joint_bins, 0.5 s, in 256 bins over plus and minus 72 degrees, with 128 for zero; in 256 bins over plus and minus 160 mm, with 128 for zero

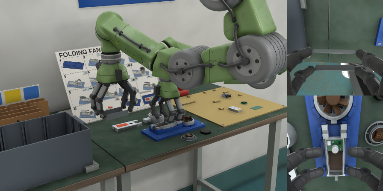R joints -24 -8 44 70 134 132 -11, 461 -19 826, 1 5 -100, -98 21 0, 37, tips 19 -26 131, 18 27 131, -18 26 131, -18 -27 131. L joints 2 -26 89 48 124 144 -160, 471 209 930, 0 0 -100, -21 -98 0, 75, tips 18 43 146, 18 -48 146, -18 -46 146, -18 46 146. Torso joints 719. Base. Camera -369 913 1327, 68 -67 -31, -71 -70 -3

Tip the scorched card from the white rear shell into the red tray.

128 129 123 128 132 121 132 74 128 129 128 128 128 128 128 127 128 128 128 128 128 128 128 128 128 128 128 123 128 128 128 128 128 128 128 128 128 128 128 128 128 128 128 128
